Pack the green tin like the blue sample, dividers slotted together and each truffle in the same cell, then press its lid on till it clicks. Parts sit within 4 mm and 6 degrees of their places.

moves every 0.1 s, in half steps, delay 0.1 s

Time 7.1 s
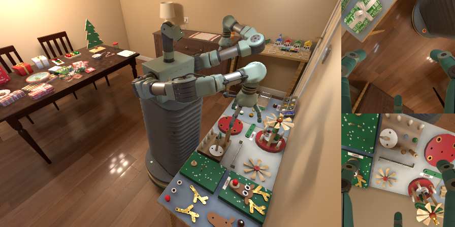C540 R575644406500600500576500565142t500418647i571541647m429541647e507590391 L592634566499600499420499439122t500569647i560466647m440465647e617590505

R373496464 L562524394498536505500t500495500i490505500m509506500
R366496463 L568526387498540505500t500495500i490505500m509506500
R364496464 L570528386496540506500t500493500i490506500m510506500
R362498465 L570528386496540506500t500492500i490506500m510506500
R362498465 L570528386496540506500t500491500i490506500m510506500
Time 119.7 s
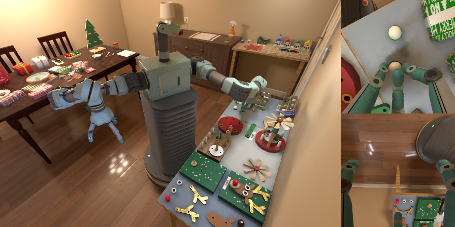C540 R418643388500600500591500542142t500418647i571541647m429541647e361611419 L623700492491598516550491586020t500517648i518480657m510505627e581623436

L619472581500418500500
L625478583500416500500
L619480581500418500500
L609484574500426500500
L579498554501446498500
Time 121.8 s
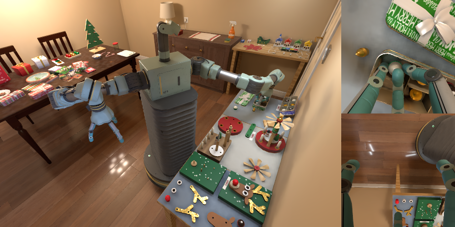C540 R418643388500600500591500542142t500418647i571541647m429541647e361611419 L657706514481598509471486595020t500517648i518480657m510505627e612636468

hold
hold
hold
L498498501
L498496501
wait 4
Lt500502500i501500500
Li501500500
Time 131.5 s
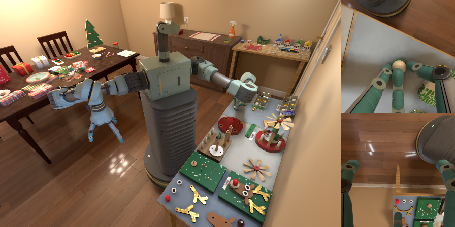C540 R418643388500600500591500542142t500418647i571541647m429541647e361611419 L614708506489599501470496595022t500526647i512484656m510505627e592634444

hold
Lt500499501
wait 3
L499498502498500499500t500499501
hold
hold
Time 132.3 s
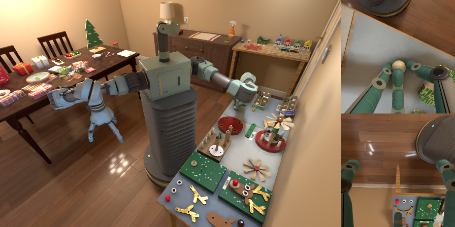C540 R418643388500600500591500542142t500418647i571541647m429541647e361611419 L614708506489599501470496595022t500525648i512484656m510505627e592634444

Lt500498500
Lt500497499
Lt500497499
Lt500497499
hold
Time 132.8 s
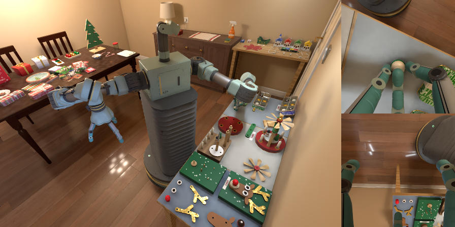C540 R418643388500600500591500542142t500418647i571541647m429541647e361611419 L614708506489599500470497595021t500523648i512483656m510505627e593634444

hold
L501496502t500498499
L501492502
L501480502
L503466503
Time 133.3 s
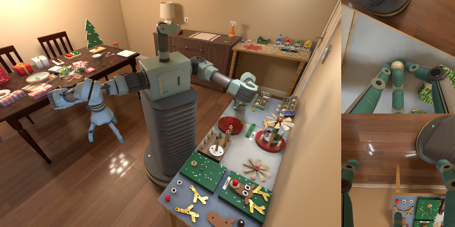C540 R418643388500600500591500542142t500418647i571541647m429541647e361611419 L614707506489599500470497595020t500521647i513482656m510505627e593633444

L522446510
L548436521
L582446534500502500500
L606462545500504500500
L623478551e568484570
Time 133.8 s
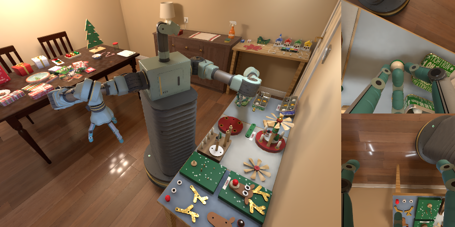C540 R418643388500600500591500542142t500418647i571541647m429541647e361611419 L620698508489599500470497595020t500521647i513482656m510505627e597625447

L631482553500504500500e570494581
L631484553500504500500e568496586
L629484553501506498500
L629486553501506498500
L629488553
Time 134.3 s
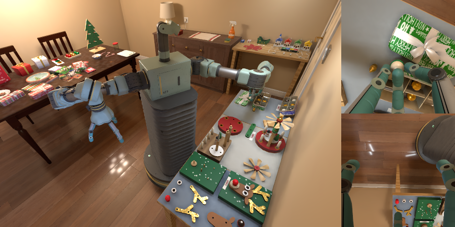C540 R418643388500600500591500542142t500418647i571541647m429541647e361611419 L646694518488599500473496596020t500521647i513482656m510505627e611623464

L629488553501504498500
L629488553501504498500
L618492548
L607494543499504498500
L576506533
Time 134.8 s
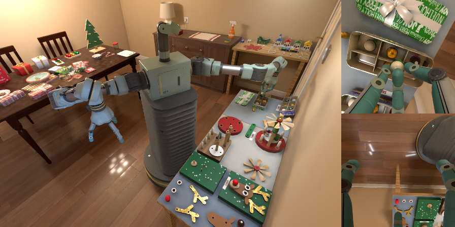C540 R418643388500600500591500542142t500418647i571541647m429541647e361611419 L672692529488599501476496597020t500521647i513482656m510505627e622626488

L548516521
L520520510499502498500
L508512502
hold
hold
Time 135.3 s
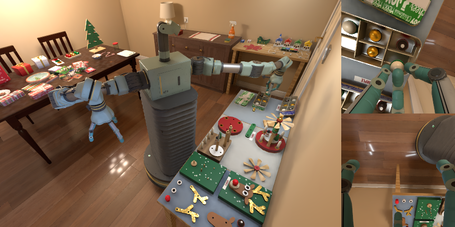C540 R419643388500600500591500542142t500418647i571541647m429541647e361611419 L683695533489599501478497598020t500521647i513482656m510505627e625630504

hold
hold
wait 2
L496496501
hold
hold
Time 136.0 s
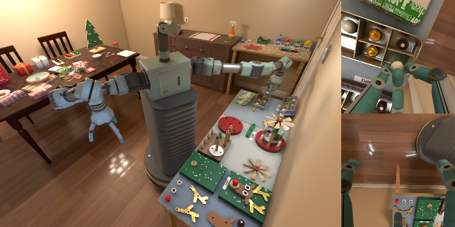C540 R419643388500600500591500542142t500418647i571541647m429541647e361611419 L683695533490599501478497598020t500521647i513482656m510505627e625630504

L496496501
hold
hold
L499508498501500496500
L499520496503500490500
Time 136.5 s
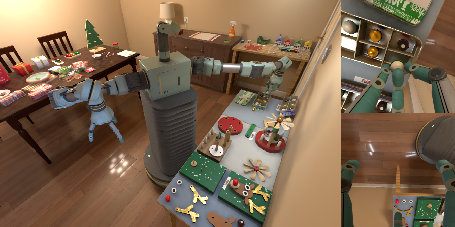C540 R419643388500600500591500542142t500418647i571541647m429541647e361611419 L683695533490599501478497598020t500521647i513482656m510505627e625630503

L499538496
L499548498
L498546501
L498536501501500498500
hold
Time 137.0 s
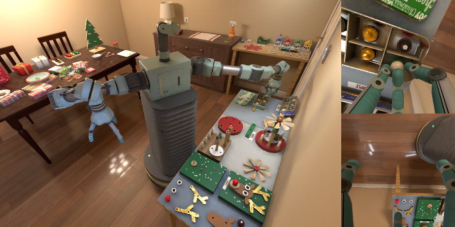C540 R419643388500600500591500542142t500418647i571541647m429541647e361611419 L683704533494600502478496598020t500521647i513482656m510505627e625634500

L498506499
hold
L498498501
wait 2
Lt500501500i501500500
hold
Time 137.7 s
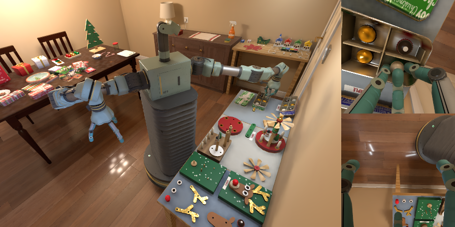C540 R419643388500600500591500542142t500418647i571541647m429541647e361611419 L683706533494600502478496598021t500521647i513482656m510505627e624636500

Lt500501500
Lt500501500i501499500
Lt500501500
Lt500501500
hold
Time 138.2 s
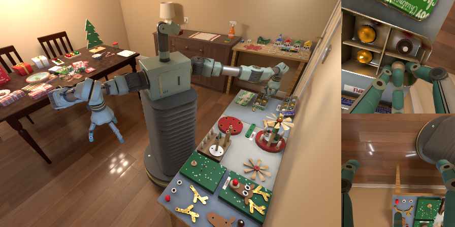C540 R419643388500600500591500542142t500418647i571541647m429541647e361611419 L683706533494600502478496598021t500524648i510483655m510505627e624636500

hold
hold
L498496499
L497496497
hold
hold
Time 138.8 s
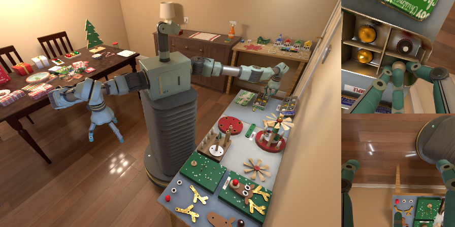C540 R419643388500600500591500542142t500418647i571541647m429541647e361611419 L683706532494600502478496597021t500525648i509483655m510505627e624636500

hold
hold
Lt500501500i501500500
hold
Li501500500
Lt500501500
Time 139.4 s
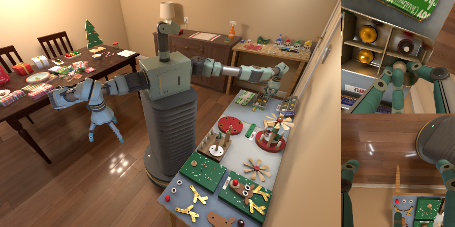C540 R419643388500600500591500542142t500418647i571541647m429541647e361611419 L683706532494600502478496598020t500526648i507485655m510505627e624636500

hold
Lt500501500
Lt500501500i503498501
Lt500501500
Lt500501500
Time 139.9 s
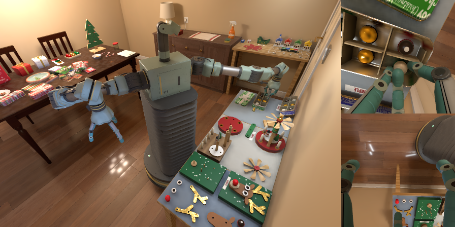C540 R419643388500600500591500542142t500418647i571541647m429541647e361611419 L683706532494600502478496598021t500528648i507485655m510505627e624636500

hold
hold
L498480501
L498460499
L497432495
L491416485500498500500
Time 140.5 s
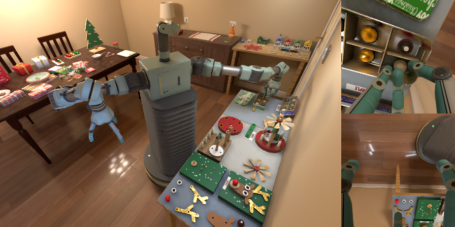C540 R419643388500600500591500542142t500418647i571541647m429541647e361611419 L683704532494600502478496598023t500529648i509484655m510505627e624635499

L478412457499494502500
L463416428498488501500
L452422400498486501500
L446426391498484501500e457442383
L445428388498484501500e453444390
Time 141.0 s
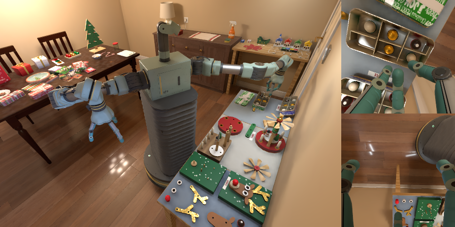C540 R419643388500600500591500542142t500418647i571541647m429541647e361611419 L678688523494600501473497596024t500529648i509484655m510505627e622625486

L445430388498484501500
L445430388496484501500
L445430388495484503500
L445432388495484503500
L447432389497482503500
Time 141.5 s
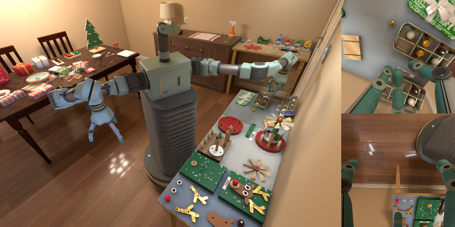C540 R418643388500600500591500542142t500418647i571541647m429541647e361611419 L667674499493600498463499593024t500529648i509484655m510505627e611614465

L445432388498482501500
L445430388496482501500
L445430388496484501500
L447432389496484501500
L447432389496484501500
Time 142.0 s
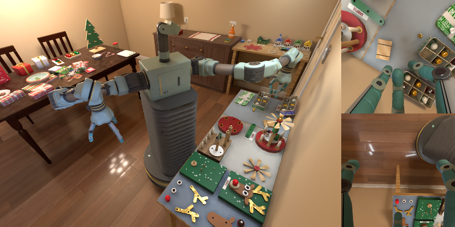C540 R418643388500600500591500542142t500418647i571541647m429541647e361611419 L657660476493600495452501588024t500529648i509484655m510505627e597606450

L447436389496484501500
L445442386496484501500
L443452381496482501500
L441466379495482503500
L440480376496482501500
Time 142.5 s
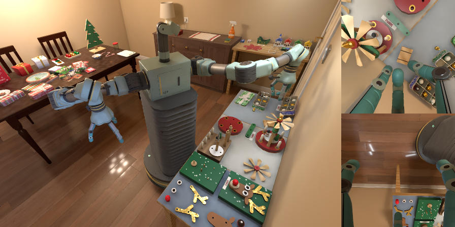C540 R418643388500600500591500542142t500418647i571541647m429541647e361611419 L646648452494599492442503581024t500529648i509484655m510505627e582601440

L440490374496482501500e434520460
L440496374496482501500
L440498374496482501500
L440502376494482500500
L443504381494482500500
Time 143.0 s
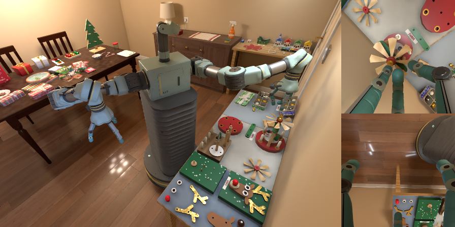C540 R418643388500600500591500542142t500418647i571541647m429541647e361611419 L633645426495599489432504573024t500529648i509484655m510505627e569604432

L448506391494484500500
L459506415496488501500
L470506440498490499500
L483502469
hold
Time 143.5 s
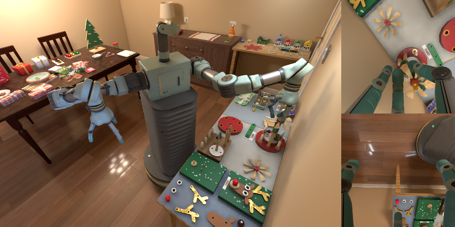C540 R418643388500600500591500542142t500418647i571541647m429541647e361611419 L623647405496599486424506565024t500529648i509484655m510505627e561611428

hold
hold
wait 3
L503498505
hold
L505498505
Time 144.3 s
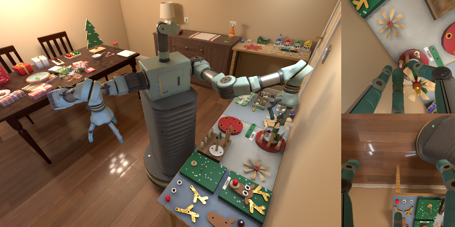C540 R418643388500600500591500542142t500418647i571541647m429541647e361611419 L623647403497599486424507564024t500529648i509484655m510505627e561612427

L503498505
hold
hold
hold
B504495497
B510486492
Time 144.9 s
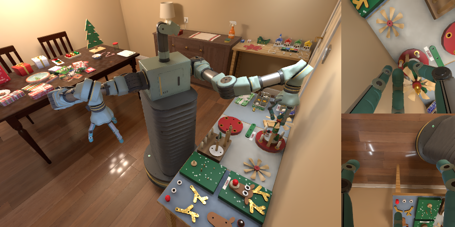C540 R418643388500600500591500542142t500418647i571541647m429541647e361611419 L623647403497599486424507564024t500529648i509484655m510505627e561612428

B517474485
B524464479
B529455474
B534449471
B536444468
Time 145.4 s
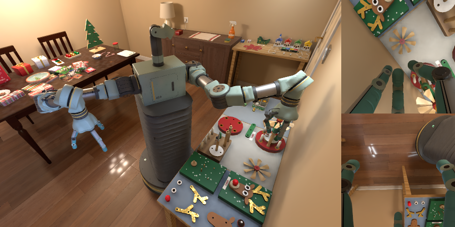C540 R401643376500600500593500536142t500418647i571541647m429541647e348611411 L606647377495599486428506569024t500529648i509484655m510505627e548613409

B537442467
B537443467
L499496506 B535446469
B532450471
B528457475
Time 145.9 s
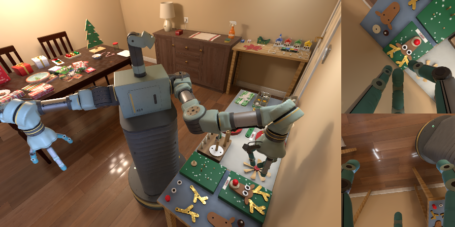C540 R367643357500600500597500525142t500418647i571541647m429541647e319611399 L571647335494599487436507577024t500529648i509484655m510505627e518612374

B523466480
B516476485
B509486492
hold
hold
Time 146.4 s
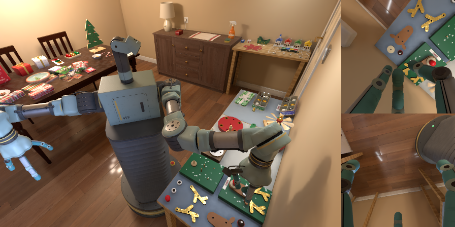C540 R351643350500600500598500519142t500418647i571541647m429541647e303611394 L553647317494599487441507580024t500529648i509484655m510505627e499612356

hold
hold
hold
hold
hold
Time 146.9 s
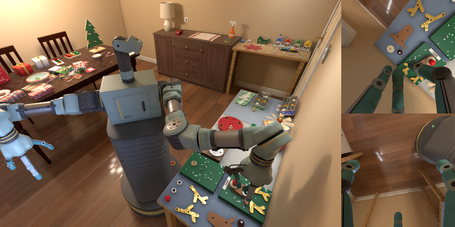C540 R351643351500600500598500520142t500418647i571541647m429541647e303611394 L554647318493599487441507580024t500529648i509484655m510505627e499613356

hold
hold
L504514502500502500500
R500498502 L506536500500504498500
L510570498502508498500
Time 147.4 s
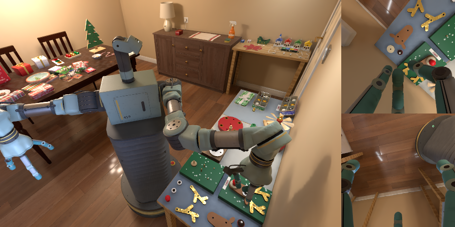C540 R351643351500600500598500520142t500418647i571541647m429541647e303611394 L554648318493599487441507580024t500529648i509484655m510505627e499613356

L516596496502510496500
L520616494504512496500
L522628495502514494500
L522634495502514494500
L520634494502514494500
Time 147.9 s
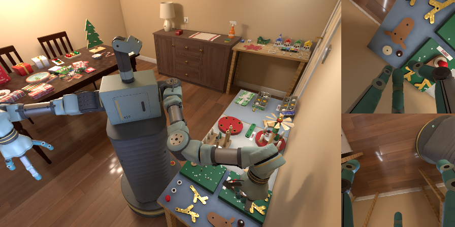C540 R351643351500600500598500520142t500418647i571541647m429541647e303611394 L557669316495599490448506585024t500529648i509484655m510505627e501629355

L518628496502514494500
L516616496502512494500e522584521
L512592498e516560516
L508566500500504498500
L504536502
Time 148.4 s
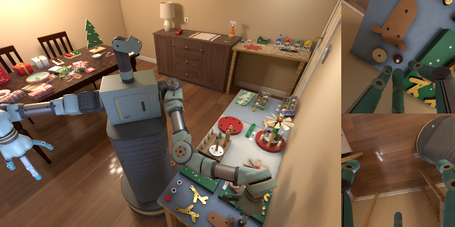C540 R351643351500600500598500520142t500418647i571541647m429541647e303611394 L561693315498600492455507589024t500529648i509484655m510505627e505648359

hold
hold
hold
hold
L506512498
L510526494
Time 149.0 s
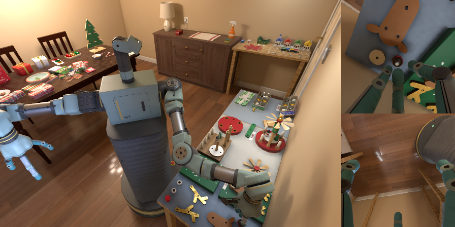C540 R351643351500600500598500520142t500418647i571541647m429541647e303611394 L561696314498600492455507589024t500529648i509484655m510505627e506651360

L514546492500502500500
L512554492
L508550496
L504536498
L502518500
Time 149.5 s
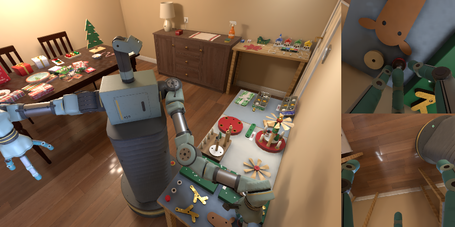C540 R351643351500600500598500520142t500418647i571541647m429541647e303611394 L563706313498600492456507590024t500529648i509484655m510505627e510655362

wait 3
Lt500498500
hold
hold
Lt500498500
Lt500498500
Lt500498500
Lt500498500
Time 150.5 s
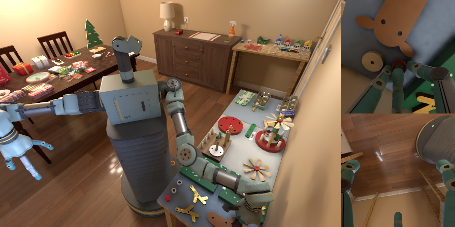C540 R351643351500600500598500520142t500418647i571541647m429541647e303611394 L563708312499600492456507590022t500526648i510483655m510505627e510656362

Lt500497499
hold
Lt500497499
hold
Lt500497499
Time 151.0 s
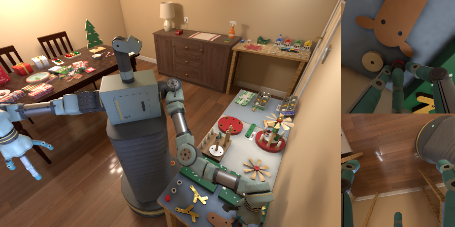C540 R351643351500600500598500520142t500418647i571541647m429541647e303611394 L563708312499600492456507590021t500523648i510483655m510505627e510656362

hold
hold
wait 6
L500496504
L500490504
L500476504
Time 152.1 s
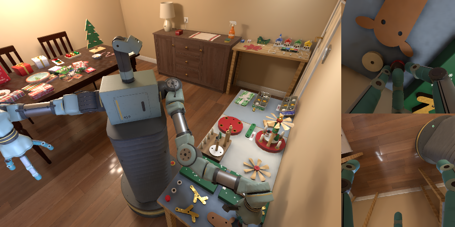C540 R351643351500600500598500520142t500418647i571541647m429541647e303611394 L563708312499600492456507590020t500522647i510482655m510505627e510656362

L502458504
L508430516500504500500
L517408534500510502500
L530400565500520502500
L544408591502528502500
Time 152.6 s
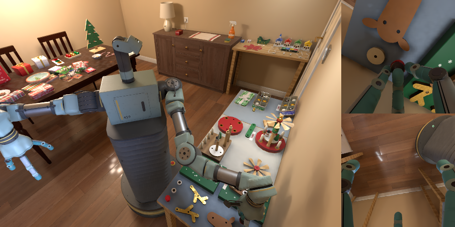C540 R351643351500600500598500520142t500418647i571541647m429541647e303611394 L564698314498600492458507590020t500522647i510482655m510505627e509651361

L551422611502532502500
L557432621502536504500
L557440627504538504500
L559444629504538504500
L557444629504538502500
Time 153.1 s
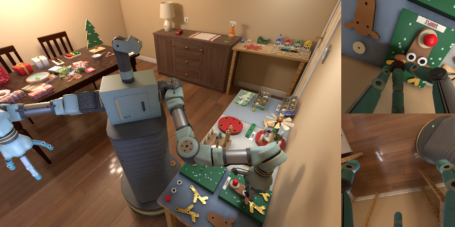C540 R351643351500600500598500520142t500418647i571541647m429541647e303611394 L573682335495600493478506597020t500522647i510482655m510505627e510639358

L559444627504538502500
L559444627504540502500
L559444627506540502500
L559444627504538502500
L557444627504538502500
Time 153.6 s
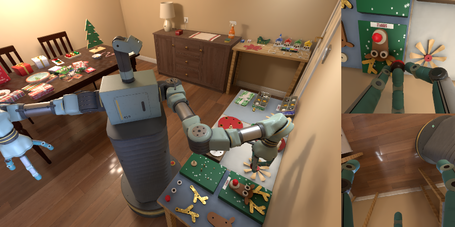C540 R351643351500600500598500520142t500418647i571541647m429541647e303611394 L585672360492600497505504600020t500522647i510482655m510505627e521622359

L557444627504538502500
L557444625504538500500e571418544
L557444625504538500500e571422550
L557444625504538500500
L557444627504538500500
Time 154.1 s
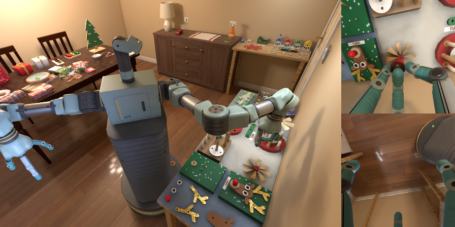C540 R351643351500600500598500520142t500418647i571541647m429541647e303611394 L596661386491600501531502595020t500522647i510482655m510505627e535605366

L557442627504538500500
L557442627504538500500
L557444625504538500500
L557446627504538500500
L557450627504538498500
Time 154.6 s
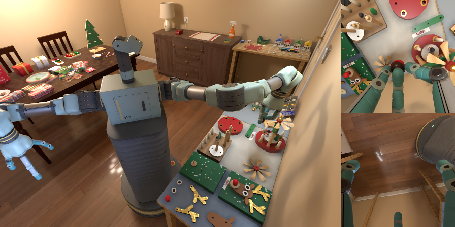C540 R351643351500600500598500520142t500418647i571541647m429541647e303611394 L608649411491599506555500583020t500522647i510482655m510505627e549591381

L555458623504538498500
L551466615504536498500
L540476593504528498500
L528484569502520498500
L515490540502512500500
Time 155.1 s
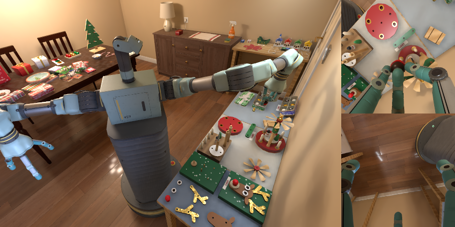C540 R351643351500600500598500520142t500418647i571541647m429541647e303611394 L619642435494599510575498567020t500522647i510482655m510505627e560582398

hold
hold
L500498502500500498500
hold
hold
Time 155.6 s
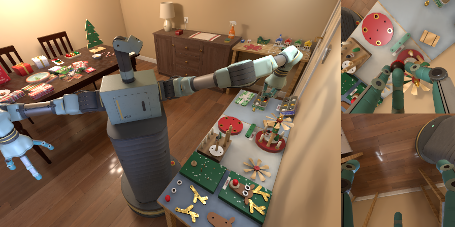C540 R351643351500600500598500520142t500418647i571541647m429541647e303611394 L621641440494599512578497563020t500522647i510482655m510505627e562581402

hold
B498503501
B494510503
B487522507
B479533511
